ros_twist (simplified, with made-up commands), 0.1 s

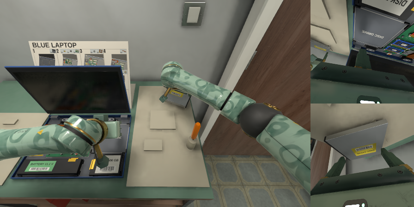R 661 -125 51, 51 -28 -81, 48 88 0, 107. L 430 152 82, 62 -5 -78, 0 100 -7, 0. Base. Head -1 47. Camera 151 -1 508, 68 -1 -74, -1 -100 0

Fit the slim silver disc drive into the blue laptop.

right_twist: {linear: {x: -0.001, y: 0.002, z: -0.035}, angular: {x: 0.00, y: 0.00, z: 0.00}}
right_gripper: {position: 0.107}
left_twist: {linear: {x: 0.000, y: 0.000, z: 0.000}, angular: {x: 0.00, y: 0.00, z: 0.00}}
left_gripper: {position: 0.000}
cmd_vel: {linear: {x: 0.000, y: 0.000}, angular: {z: 0.00}}
head: {pan: 0.00, tilt: 0.00}
